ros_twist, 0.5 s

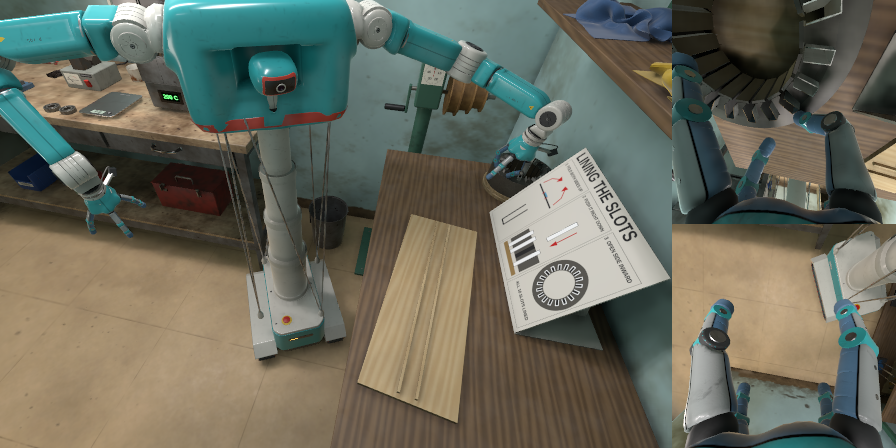R 103 -485 918, -25 2 -97, 87 45 -21, 126, tips 0 -73 123, 72 0 123, 0 72 123, -72 0 123. L 245 698 1001, -23 -12 -96, 89 37 -26, 33, tips 0 23 123, 96 0 108, 0 -23 123, -96 0 108. Base. Camera 933 -71 1605, -67 21 -71, 26 96 3

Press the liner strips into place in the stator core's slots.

right_twist: {linear: {x: 0.000, y: 0.000, z: 0.000}, angular: {x: 0.00, y: 0.00, z: 0.00}}
right_gripper: {position: 0.126}
right_thumb: {thumb_x: 0.000, thumb_y: 0.000, thumb_z: 0.000}
right_index: {index_x: 0.000, index_y: 0.000, index_z: 0.000}
right_middle: {middle_x: 0.000, middle_y: 0.000, middle_z: 0.000}
right_ring: {ring_x: 0.000, ring_y: 0.000, ring_z: 0.000}
left_twist: {linear: {x: -0.004, y: 0.009, z: -0.001}, angular: {x: 0.00, y: 0.00, z: 0.00}}
left_gripper: {position: 0.033}
left_thumb: {thumb_x: 0.000, thumb_y: 0.000, thumb_z: 0.000}
left_index: {index_x: 0.000, index_y: 0.000, index_z: 0.000}
left_middle: {middle_x: 0.000, middle_y: 0.000, middle_z: 0.000}
left_ring: {ring_x: 0.000, ring_y: 0.000, ring_z: 0.000}
cmd_vel: {linear: {x: 0.000, y: 0.000}, angular: {z: 0.000}}
